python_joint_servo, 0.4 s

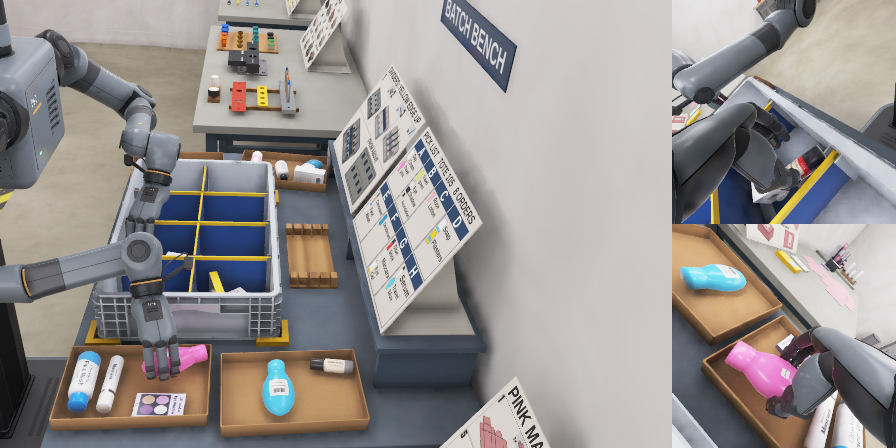R joints -14 17 -6 119 -21 -96 77, 409 -400 41, 1 0 -100, 28 -96 0, 51, tips 16 13 124, 27 79 124, 6 81 124, -15 76 121. L joints 34 43 -62 132 64 -66 -23, 321 -44 86, 0 0 -100, 26 97 0, 42, tips 17 -18 124, 26 -76 125, 6 -76 125, -15 -76 121. Torso joints 644. Base. Camera 560 -1372 972, 14 84 -52, 99 -10 9
right.servo_j([-0.236, 0.296, -0.106, 2.070, -0.366, -1.675, 1.352])
right.gripper.move(0.051)
right.move_thumb(0.016, 0.013, 0.124)
right.move_index(0.027, 0.079, 0.124)
right.move_middle(0.006, 0.081, 0.124)
right.move_ring(-0.015, 0.076, 0.121)
left.servo_j([0.599, 0.748, -1.090, 2.306, 1.123, -1.148, -0.401])
left.gripper.move(0.042)
left.move_thumb(0.017, -0.018, 0.124)
left.move_index(0.026, -0.076, 0.125)
left.move_middle(0.006, -0.076, 0.125)
left.move_ring(-0.015, -0.076, 0.121)
torso.move(0.644)
base.move(0.000, 0.000, 0.000)

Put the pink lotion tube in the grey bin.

right.servo_j([-0.112, 0.323, -0.116, 2.269, -0.341, -1.939, 1.203])
right.gripper.move(0.036)
right.move_thumb(0.018, 0.029, 0.122)
right.move_index(0.025, 0.068, 0.124)
right.move_middle(0.006, 0.072, 0.123)
right.move_ring(-0.015, 0.073, 0.121)
left.servo_j([0.561, 0.977, -0.826, 2.467, 1.280, -1.188, -0.271])
left.gripper.move(0.048)
left.move_thumb(0.017, -0.015, 0.124)
left.move_index(0.027, -0.079, 0.125)
left.move_middle(0.006, -0.079, 0.125)
left.move_ring(-0.016, -0.080, 0.121)
